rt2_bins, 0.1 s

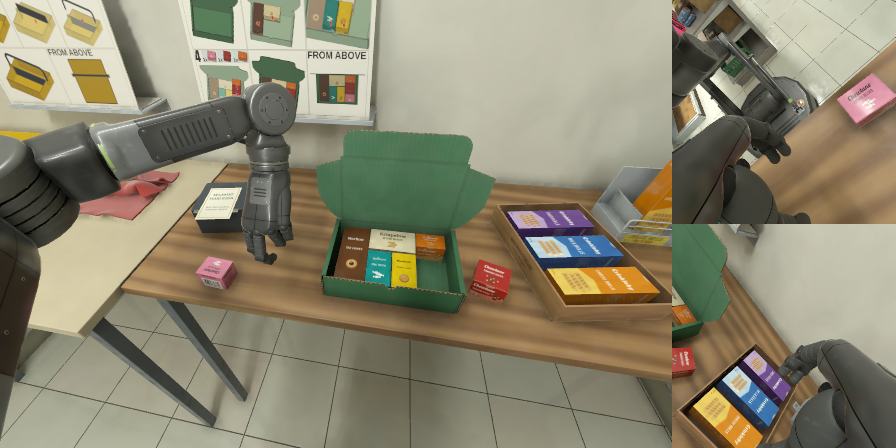R 492 -379 292, 7 4 -100, 91 41 8, 71, tips 15 4 125, 24 90 126, 7 90 126, -10 41 66, -22 39 59. L 503 206 107, 28 -6 -96, 96 -7 28, 60, tips 15 -9 124, 24 -85 125, 7 -84 125, -10 -40 66, -22 -39 60. Base. Head 11 34. Camera 159 15 476, 72 16 -67, 18 -98 -3

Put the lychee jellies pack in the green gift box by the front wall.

0 128 128 128 128 128 128 66 128 128 128 128 128 128 128 128 128 128 128 128 128 128 128 122 148 125 129 133 128 94 128 128 128 128 128 128 128 128 128 128 128 128 128 128 128 128 128 128 128 128
